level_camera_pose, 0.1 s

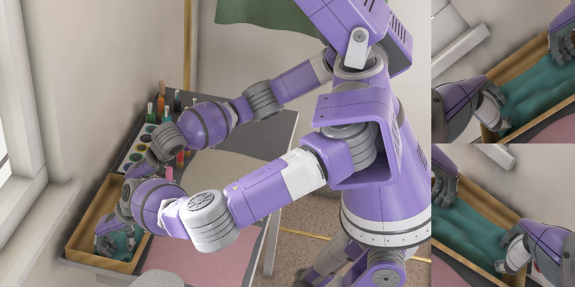R -137 1256 1297, 19 98 -5, -95 20 25, 29, tips 15 25 124, 21 69 125, 4 69 125, -12 70 122. L -182 1255 1125, 19 98 -5, 95 -20 -25, 29, tips 15 -25 124, 21 -69 126, 4 -69 125, -12 -70 122. Base. Camera 1281, 3 63 78, 100 -4 0
R466814574519598495405520525029t500500500i500500500m500500500r500500500 L454814531519598495595480475029t500500500i500500500m500500500r500500500 B500500500

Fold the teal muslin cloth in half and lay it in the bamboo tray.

R466814574520598495405520525029i500500499 L455814531520598495595479475029i500500499m500499500
